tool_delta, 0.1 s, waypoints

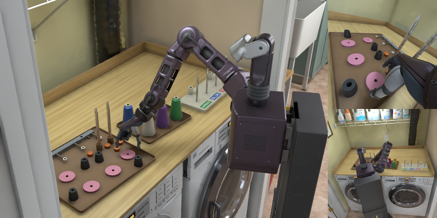R -139 1006 1389, -3 93 -38, -100 0 7, 47, tips 13 -2 104, 13 80 105, 5 36 62, -8 34 55, -18 33 50. Base. Camera 1054, 0 52 85, 100 0 0

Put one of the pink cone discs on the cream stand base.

R500500500500500500500t500500500i500500500m500500500r500500500l500500500 B500500500
